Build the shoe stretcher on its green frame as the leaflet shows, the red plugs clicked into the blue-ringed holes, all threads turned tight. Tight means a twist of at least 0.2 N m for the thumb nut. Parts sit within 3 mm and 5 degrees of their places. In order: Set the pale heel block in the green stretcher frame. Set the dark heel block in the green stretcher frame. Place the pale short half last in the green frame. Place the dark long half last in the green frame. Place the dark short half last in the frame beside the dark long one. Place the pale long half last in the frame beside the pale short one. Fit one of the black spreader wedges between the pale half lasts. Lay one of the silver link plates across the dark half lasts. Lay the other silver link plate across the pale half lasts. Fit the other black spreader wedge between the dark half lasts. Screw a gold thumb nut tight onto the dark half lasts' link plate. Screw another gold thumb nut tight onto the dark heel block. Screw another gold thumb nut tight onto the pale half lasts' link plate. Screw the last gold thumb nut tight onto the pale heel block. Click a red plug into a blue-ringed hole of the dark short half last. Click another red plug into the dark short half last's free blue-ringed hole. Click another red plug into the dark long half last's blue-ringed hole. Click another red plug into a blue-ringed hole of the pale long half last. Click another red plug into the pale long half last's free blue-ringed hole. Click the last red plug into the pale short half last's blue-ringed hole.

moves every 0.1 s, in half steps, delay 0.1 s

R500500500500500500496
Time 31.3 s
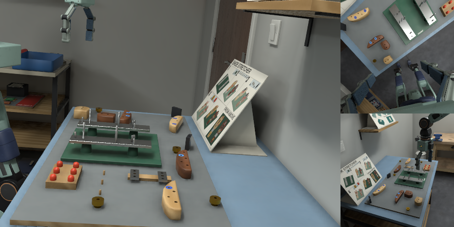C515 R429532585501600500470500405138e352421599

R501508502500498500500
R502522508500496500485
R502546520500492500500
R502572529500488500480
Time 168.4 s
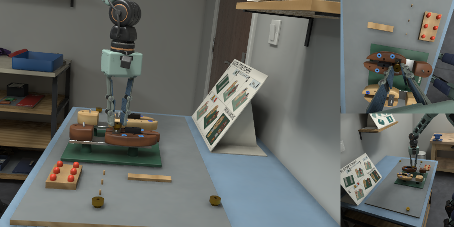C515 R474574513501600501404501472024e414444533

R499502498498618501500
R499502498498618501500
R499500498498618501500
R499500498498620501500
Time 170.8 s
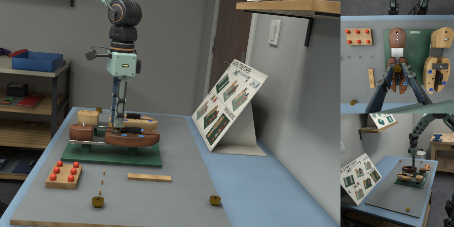C515 R474574513501600500446501584032e415447545

R500500500501382502500
R500500500501380502500
R500500500500382500500
R498500501500382500500
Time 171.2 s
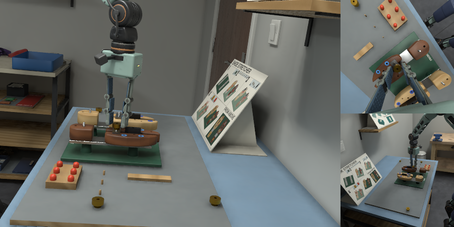C515 R474574512501600499401501511032e414444536

R498500501501382502500
R502500499501382502500
R502500499503380501500
R500500500503382501500
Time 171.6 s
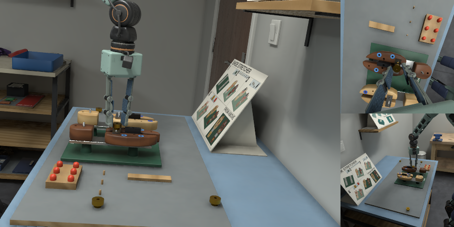C515 R474574513500600499429500429032e413443527

R498500501500382500500
R499500503500382500500
R500500500500382500500
R502500499501382502500
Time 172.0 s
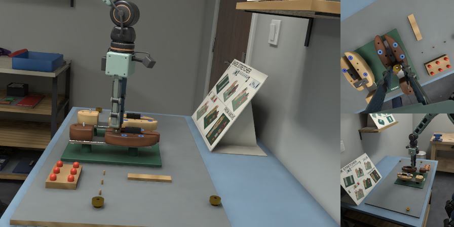C515 R474574513501600499510499401032e412442519

R500500500501380502500
R500500500503380501500
R498500501502380499500
R500500500500382500500
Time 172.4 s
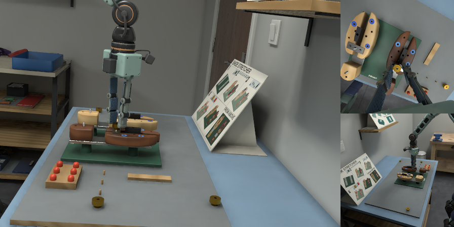C515 R474574512500600500585500447032e411443510

R500500500500382500500
R500500500500382500500
R500500500500382500500
R501500502501382502500
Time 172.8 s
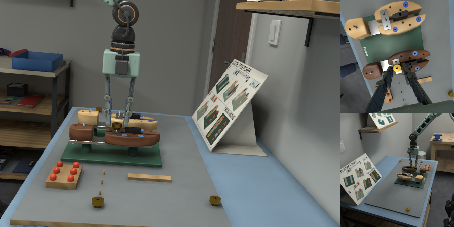C515 R474574512501600499595499533032e410445502

R500502500501388502500
R500500500502410499500
R500500500502438499500
R500500500500464500500
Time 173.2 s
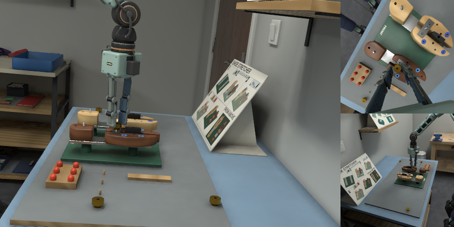C515 R474574513501600500547500588032e409447495

R500500500500482500481
hold
hold
R500502500500500500500
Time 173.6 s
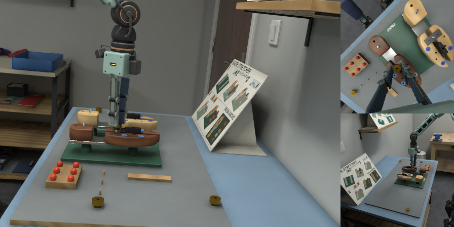C515 R474574513501600500536500593025e409448494

hold
hold
R500502500500508500500
R500502500500548500500
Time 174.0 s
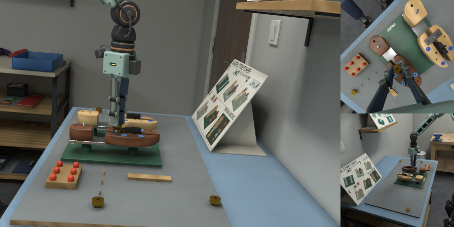C515 R474574513501600500536500593024e409448494

R500502500500592500500
R500502500500614500500
R500502500500616500500
R500502500500616500500
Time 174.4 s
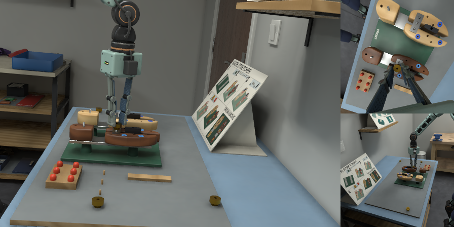C515 R474574513501600500587499550024e410445502

R500502500498616501500
R500502500498616501500
R499502498498618501500
R499502498498616501500
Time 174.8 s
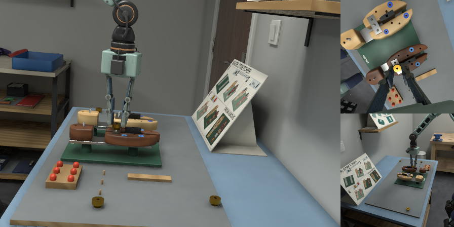C515 R474574513501600500594499465024e411443510

R499502498498614501500
R499502498498616501500
R499502498498618501500
R499502498498616501500
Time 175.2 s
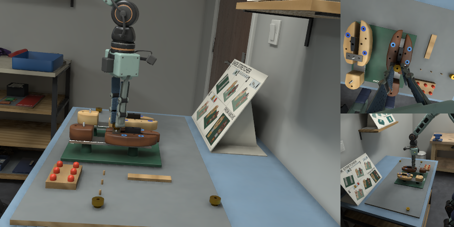C515 R474574513501600500533500406024e412442518

R499502498498616501500
R499502498498616501500
R499502498498616501500
R499502498498618501500
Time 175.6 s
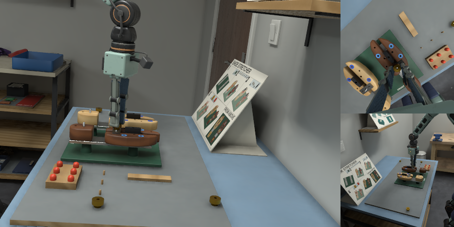C515 R474574513501600500449501414024e413443526

R499502498497618499500
R499502498498616501500
R499502498498616501500
R499502498498616501500
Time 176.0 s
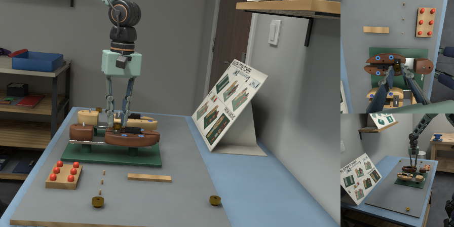C515 R474574513501600501401501484024e414444535

R499500498498612501500
R499500498498596501500
R499500498498574501500
R499500498498558501500
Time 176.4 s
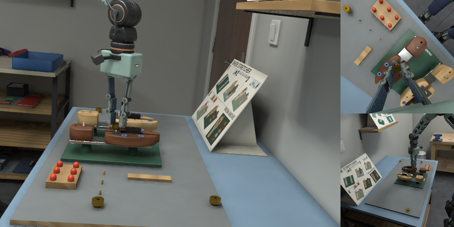C515 R474574513501600500418501557024e415446542

R499500498498550501500
R499500498498542501500
R499500498500534500500
R499500498500522500500
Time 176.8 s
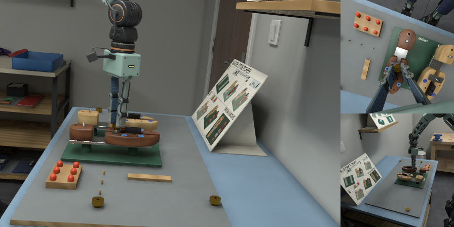C515 R474574513501600500443500582024e415447545

R499500498498516501500
R499500498498512501500
R499500498500512500500
R499500498500512500500
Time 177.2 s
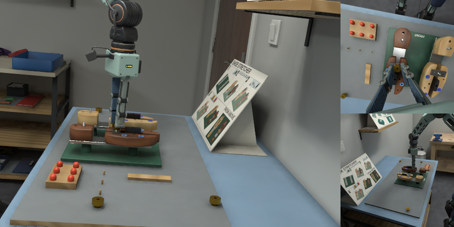C515 R474574513500600500452500588024e416448546

R500500500500498500500
hold
hold
hold
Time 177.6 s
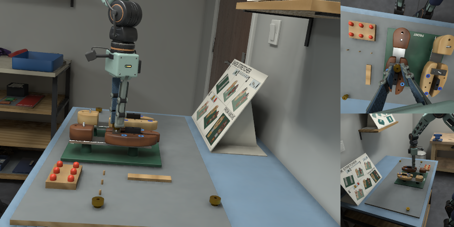C515 R474574513500600500453500588024e416448546

hold
R500500500500500500510
R500500500500500500508
hold
hold
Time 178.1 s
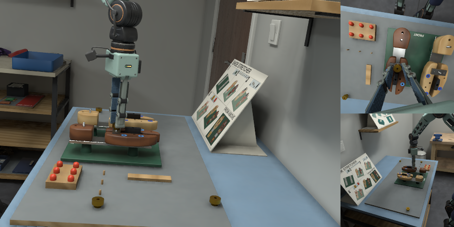C515 R474574513500600500453500588032e416448546

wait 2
R500488500
R500478500
R500472500
R500474500
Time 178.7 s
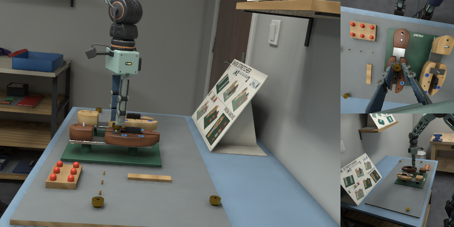C515 R474571513501600500453500588032e414446546

R500484500
hold
hold
hold
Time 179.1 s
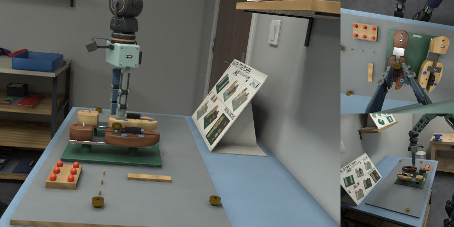C515 R474568513500600500453500588032e413445546

hold
B500498500
B500494500
B500490500
B500486500
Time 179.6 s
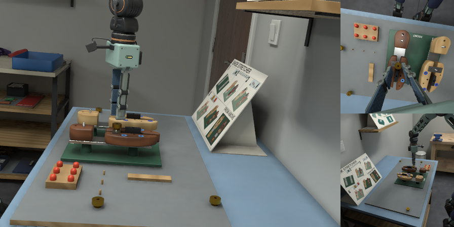C515 R474568511500600500453500588032e413445544

B500482500
B500478500
B500475500
B500472500
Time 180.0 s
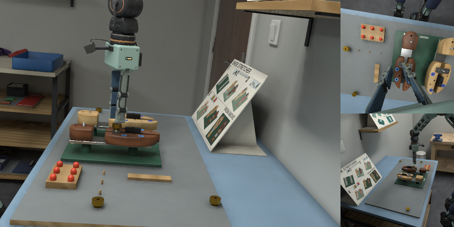C515 R475568501500600500453500588032e414445535

B500470500
B500467500
B500465500
B500463500
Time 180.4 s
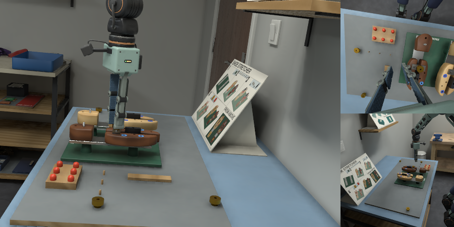C515 R476568487500600500453500588032e415445521

B500463499
B500462499
B500462500
B500462500
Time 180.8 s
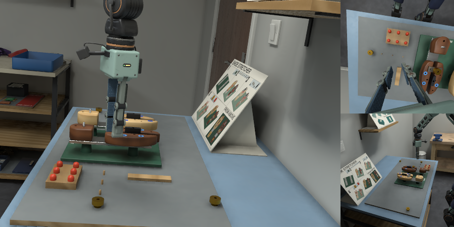C515 R477568471500600500453500588032e416445504

B500463500
B500465500
B500467500
B500468500
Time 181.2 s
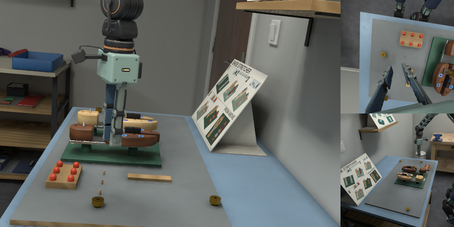C515 R478568455500600500453500588032e417445489

B500470500
B500473500
B500477500
B500480500
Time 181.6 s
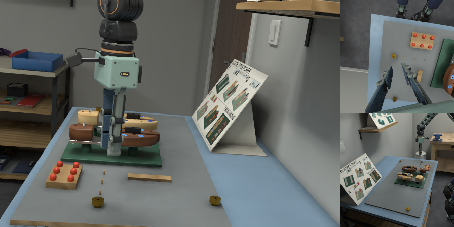C515 R479568443500600500453500588032e418445477

B500484500
B500488500
B500492500
B500496500
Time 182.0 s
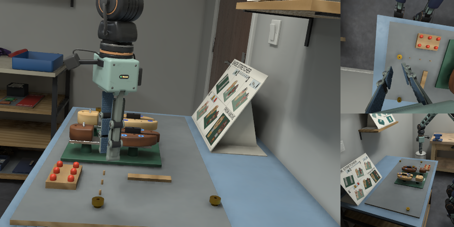C515 R479568437500600500453500588032e418445471

hold
hold
R500502500500488500500
R498506501500474500500
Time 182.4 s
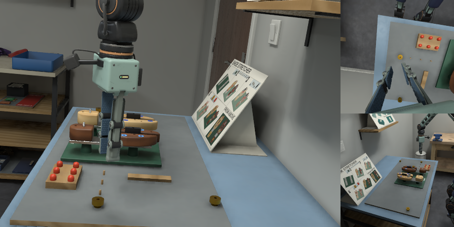C515 R479569437500600500450500587032e418445471

R496512502500454500500
R495516503500432500503
R495520503500418500500
R495522503500410500500
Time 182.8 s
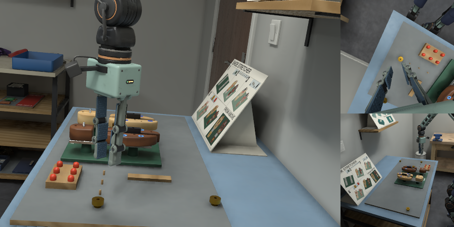C515 R478572438500600500416500554035e418444466

R495522503500408500500
R495522503503406501500
R495522503503406501500
R495522503500406500500
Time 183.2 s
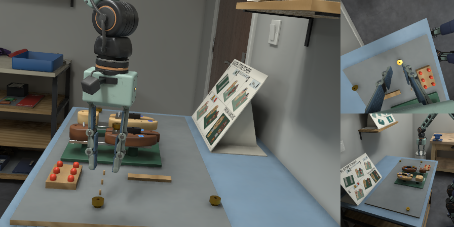C515 R477577438500600500401500487035e420444459

R494522506500406500503
R496522505502404499500
R495524503502406499500
R495524503500410500500
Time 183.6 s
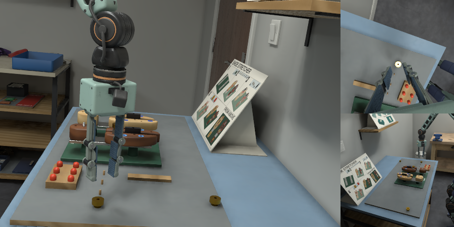C515 R476582439500600500433500425038e421445452

R495524503500420500500
R495522503500434500500
R496518502500448500500
R499516503500462500500
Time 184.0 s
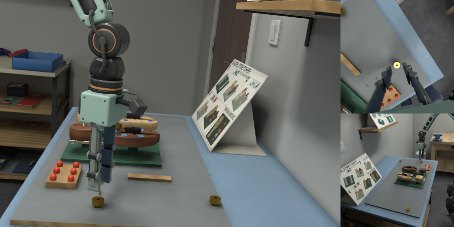C515 R475587440500600500479500402038e422447447

R498516501502478499500
R499516498502490499500
R500510500501496502500
R501504502
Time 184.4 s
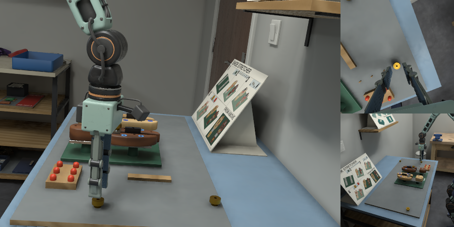C515 R475590440500600500491500400038e424449445

hold
hold
hold
R500502500
hold
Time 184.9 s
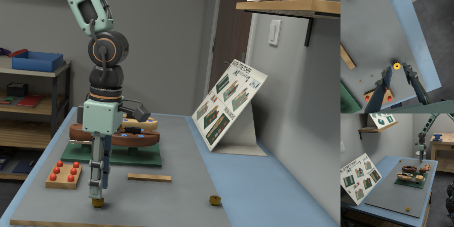C515 R475590440500600500490500400038e424449446

hold
hold
R498510501499500498500
R499520503499500498497
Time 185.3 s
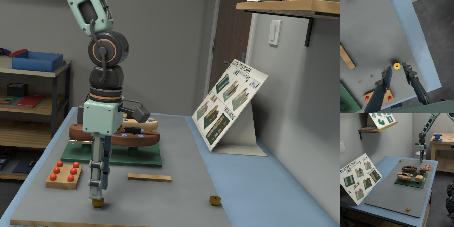C515 R475591440500600500490500400038e425449446

R499524503499500498500
R500520500
R502512499
R502506499
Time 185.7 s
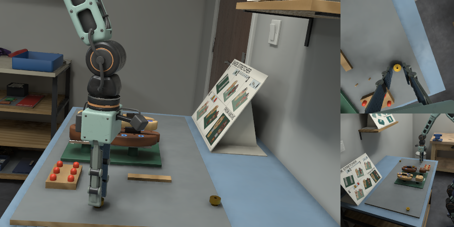C515 R475595440501600500490500400035e427452446

hold
hold
R500500500500500500478
hold
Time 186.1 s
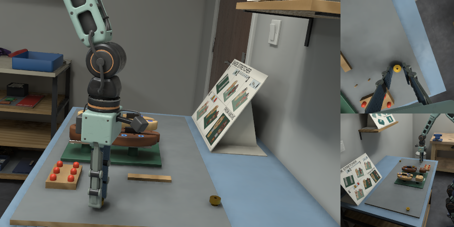C515 R475595440501600500490500400034e427452446

hold
hold
hold
hold
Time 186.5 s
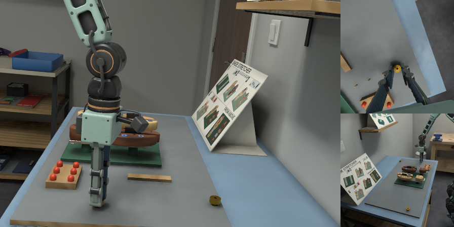C515 R475595440501600500490500400024e427452446

hold
hold
R498486501500498500500
R498472505500492500500
